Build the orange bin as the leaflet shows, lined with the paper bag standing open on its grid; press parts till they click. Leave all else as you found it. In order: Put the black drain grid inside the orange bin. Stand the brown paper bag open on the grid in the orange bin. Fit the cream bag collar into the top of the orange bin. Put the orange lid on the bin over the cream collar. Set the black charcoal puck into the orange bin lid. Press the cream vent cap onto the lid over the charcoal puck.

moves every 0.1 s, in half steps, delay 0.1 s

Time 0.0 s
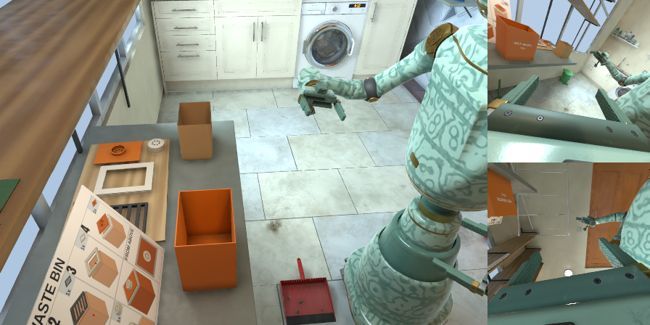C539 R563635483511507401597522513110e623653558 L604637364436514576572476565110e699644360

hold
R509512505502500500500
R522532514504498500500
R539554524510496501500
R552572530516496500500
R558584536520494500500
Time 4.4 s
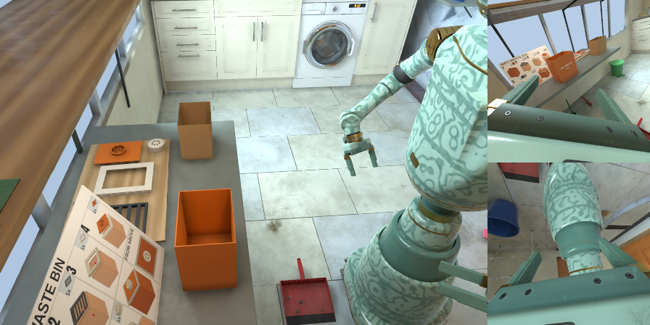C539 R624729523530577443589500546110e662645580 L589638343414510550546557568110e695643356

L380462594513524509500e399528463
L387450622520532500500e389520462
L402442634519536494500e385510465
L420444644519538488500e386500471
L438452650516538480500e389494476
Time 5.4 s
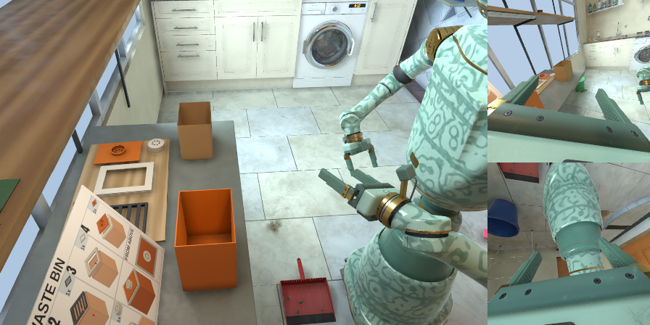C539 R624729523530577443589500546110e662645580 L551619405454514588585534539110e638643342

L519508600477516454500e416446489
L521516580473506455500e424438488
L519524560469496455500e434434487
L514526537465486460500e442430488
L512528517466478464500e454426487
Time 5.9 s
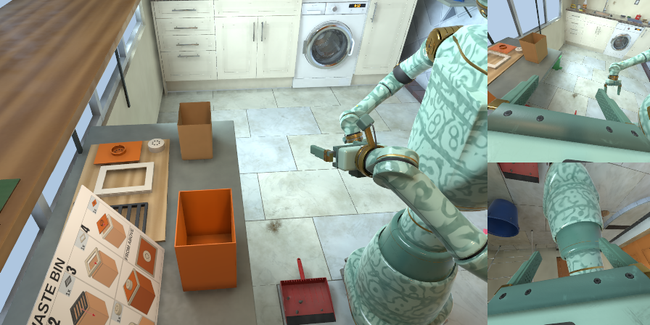C539 R624729523530577443589500546110e662645580 L555623427472548583595505529110e619627339

L508530499466470468500e464426486
L500528484469464471500e472426487
L495526470471460475500e480426486
L491522459474454481500e488430487
L490518449476450487500e497438488
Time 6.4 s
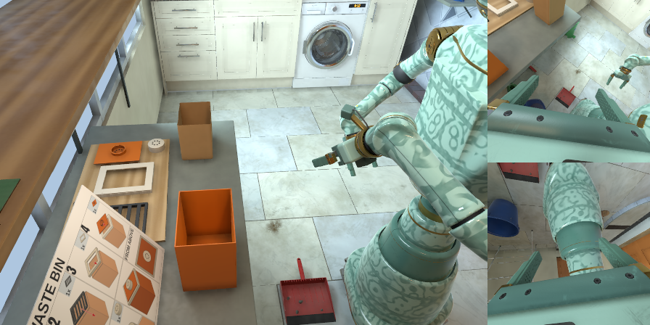C539 R624729523530577443589500546110e662645580 L555631424467576557582493557110e612609336

L489512441479450490500e503440488
L489508439483450492500e507444487
L489504437487448495500e511450489
L489500437490450499500e515458486
L491496439494452503500e517462488
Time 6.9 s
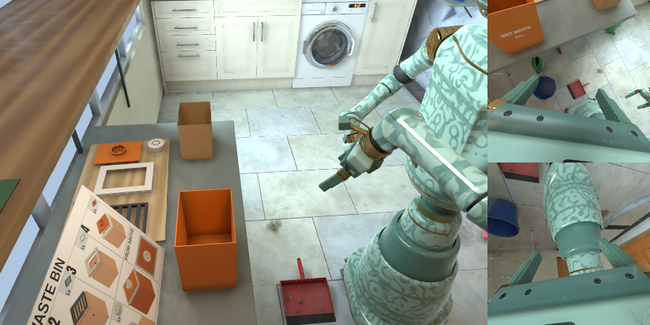C539 R624729523530577443589500546110e662645579 L552633408454585526547499588110e615595332

L493496442496456502500e517466490
L494494446496460504500e517472490
L496494450498462504500e515478492
L497494456501466506500e515480492
L498492462501470506500e515480492
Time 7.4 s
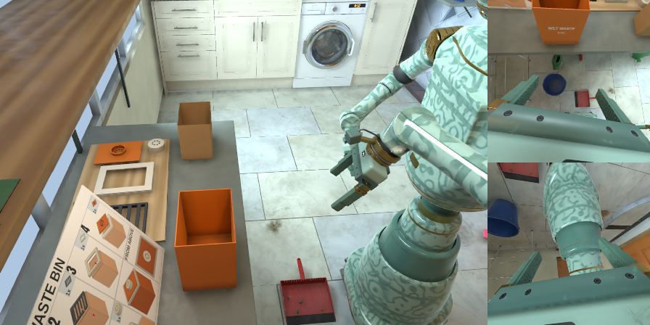C539 R624729523530577443589500546110e662645580 L550632394446584505511501599110e619588330

L500494468501476506500e511486495
L501494472500480504500e509490495
L501496478500484504500e507496495
L500496486502490502500e506496497
L499498494500494502500e502498500
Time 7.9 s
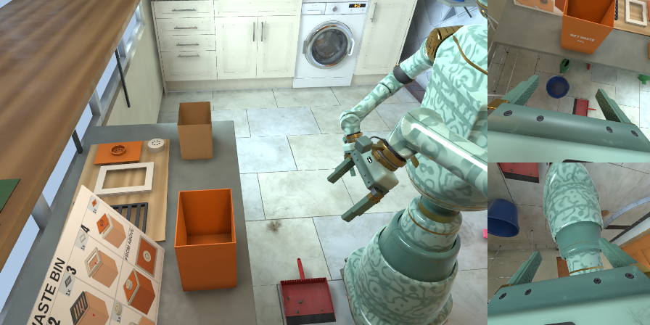C539 R624729523530577443589500546110e662645579 L550631387442581495492500600110e622586329

Le500498500
L502500500500500500500
hold
hold
L500500500
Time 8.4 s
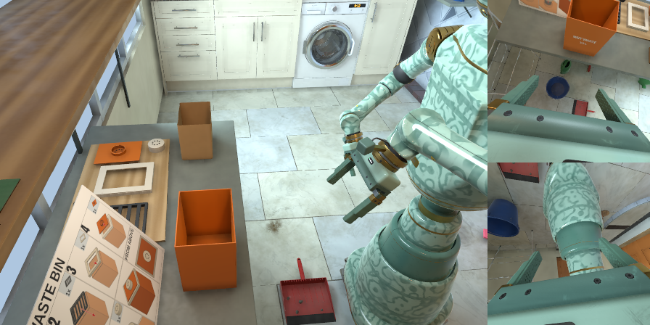C539 R624729523530577443589500546110e662645579 L550631386442581495491500600110e622586329

B499496500
B498489499
B497481498
B496473498
B494466498
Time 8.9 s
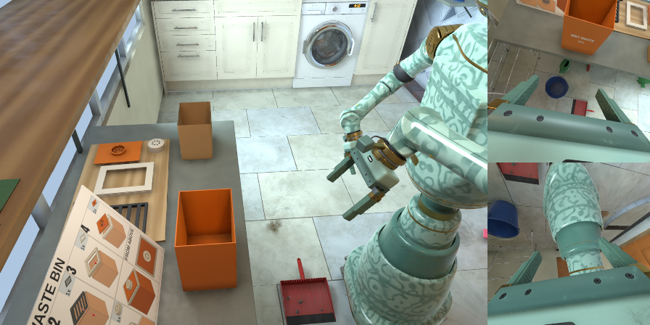C539 R625729527530577443589500546110e663645583 L551631390442581495491500600110e623586333

B493460497
B493455496
B492451496
B492450496
B491449496
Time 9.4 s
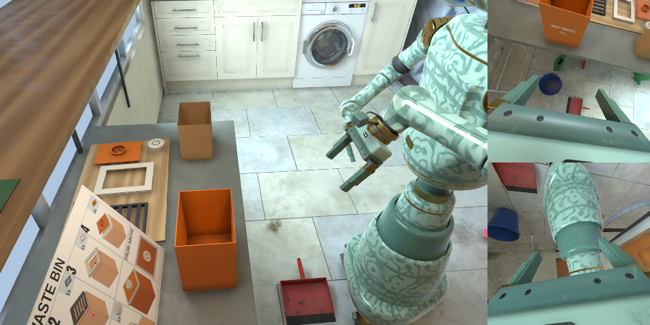C539 R631729552529577443589500545110e670645610 L555631416442581496492500600110e626586360

B491450496
B492452496
B493455497
B493459497
B494465497
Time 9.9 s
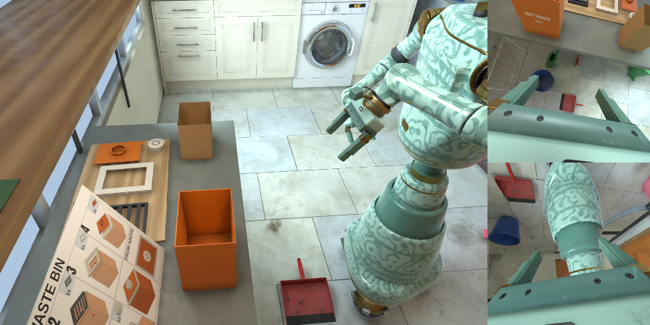C539 R637729577528577442590500544110e677645634 L560631442442581496494500600110e630586385

B496472498
B497480499
B498488499
B500494499
B503490499
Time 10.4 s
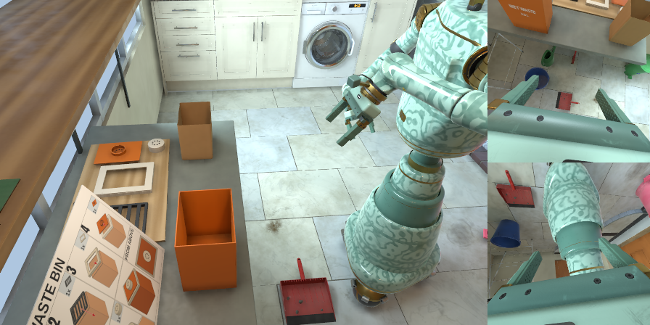C539 R640729588528577442590500543110e680645643 L562631454441581497494500600110e632586394

B508479498
B514465497
B519454496
B522446496
B523443495
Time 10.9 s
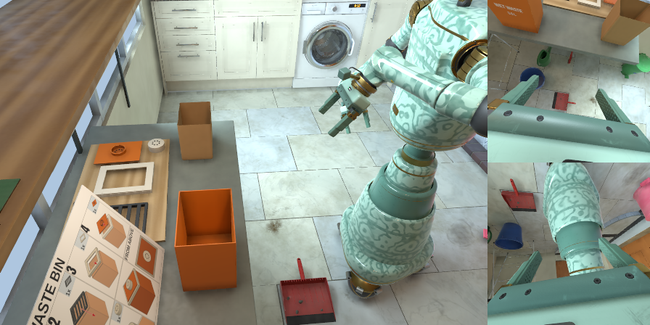C539 R636729602527577442591500542110e677645657 L557631468441581497495500600110e626586408

B523441495
B521446495
B519452496
B515462497
B510475498
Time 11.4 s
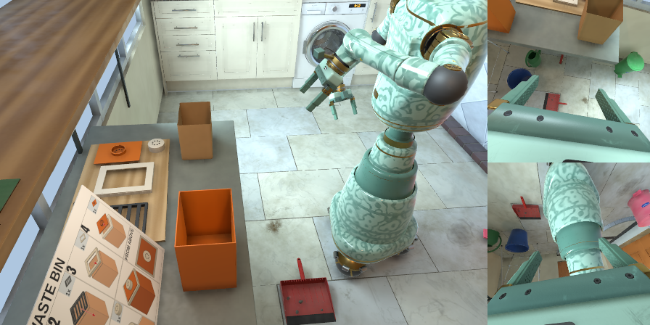C539 R628729635526577441591500541110e669645690 L546631503441581498497500600110e614586442

B505488499
B503496499
B506496499
B512493499
B517489499
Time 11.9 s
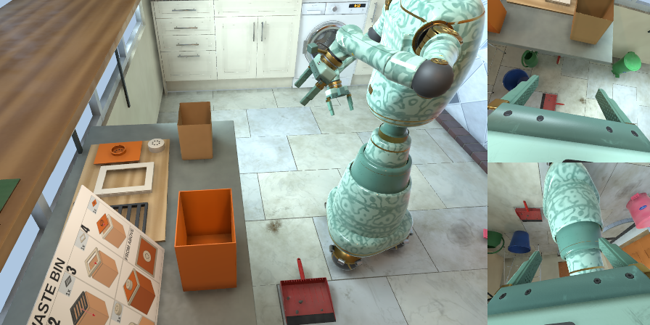C539 R626728640526577442592500540110e666645694 L544631508441581499497500600110e610586447

B522486498
B525483498
B528481498
B531479497
B533478497
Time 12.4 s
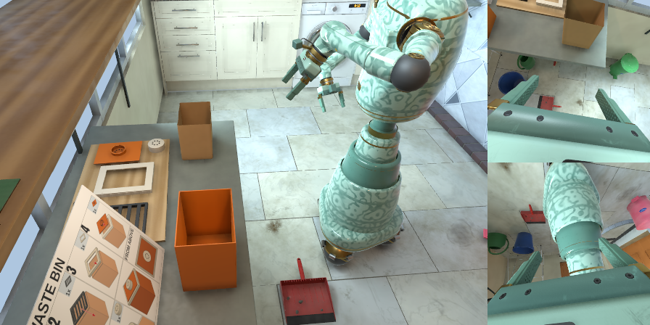C539 R616729649526577441592500540110e658645702 L533631517441581499498500600110e600586455

B534478497
B533478497
B532479497
B530480498
B527482498
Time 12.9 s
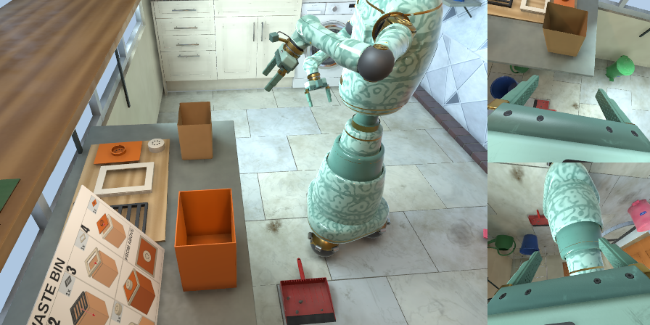C539 R599729664525577441592500539110e641645718 L515631533441581500499500600110e580586471

B524484498
B520487498
B515490499
B510493499
hold
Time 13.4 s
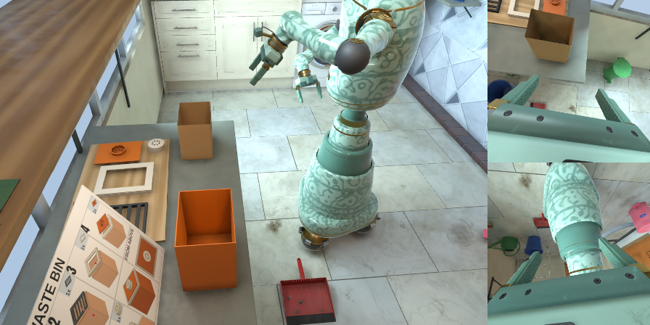C539 R590729672525577441592500538110e633645725 L504631542442581500500500600110e571586479

B504499500
B508500499
B515500499
B521499498
B526499498
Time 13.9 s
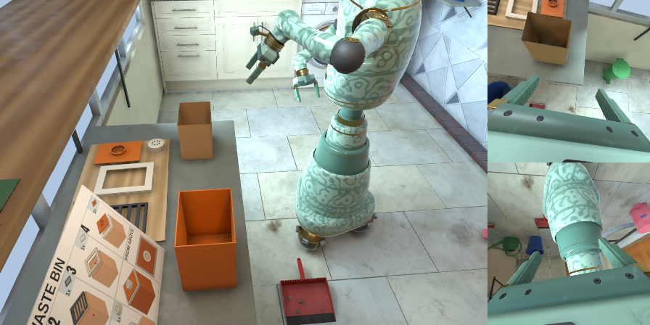C539 R586729674524577441593500538110e627645726 L500631544441581500500500600110e565586480

B529499498
B530499498
B529499498
B527499498
B523499498
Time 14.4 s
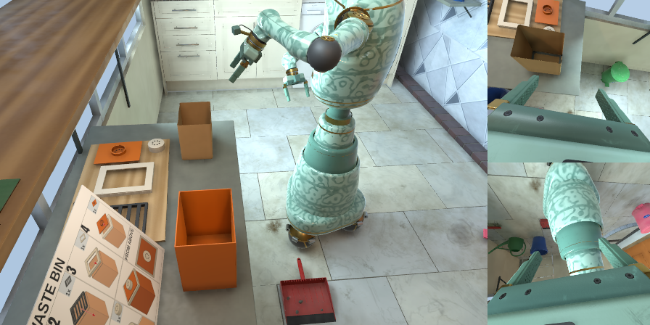C539 R573729676524577440593500537110e616645728 L486631547441581500501500600110e552586483

L502498500 B517499499
B510500499
B505500500
B504502500
B508505500
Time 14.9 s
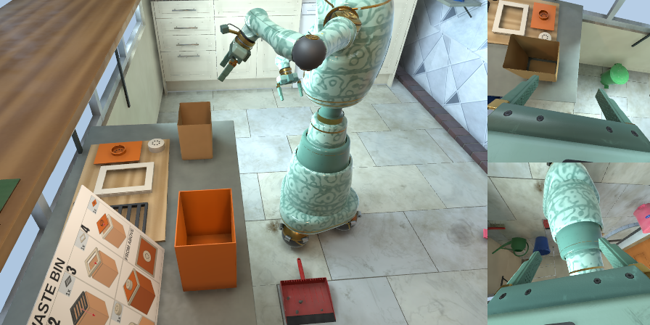C539 R565729678524577440593500537110e609645729 L478631549441581501501500600110e544586484

B514508499
B520511498
B525513498
B529515498
B531516498
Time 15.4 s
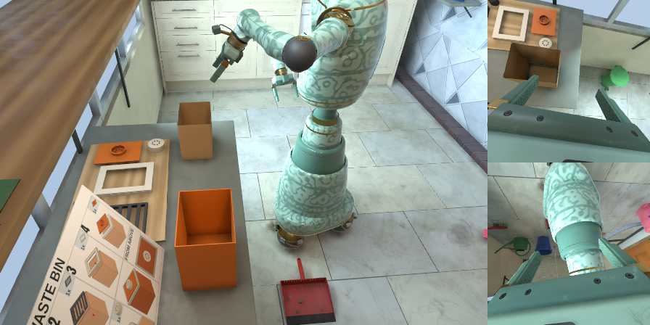C539 R556729674524577440593500536110e598645725 L468631545441581501502500600110e531586480

B531517497
B532517497
B531517498
B529516498
B526514498
